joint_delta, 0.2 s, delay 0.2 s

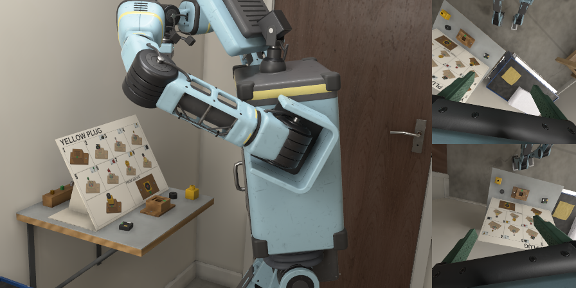R joints -1 126 32 110 -50 93 -145, 337 -356 424, 0 0 -100, 0 100 0, 110. L joints 122 13 -69 88 113 -115 85, 364 26 463, 1 0 -100, 0 100 0, 110. Torso joints 511. Base. Camera 183 1417 714, -1 -96 -27, -100 0 5

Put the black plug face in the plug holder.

R499501500499500499500500 L500500500498500499498500 B490443578
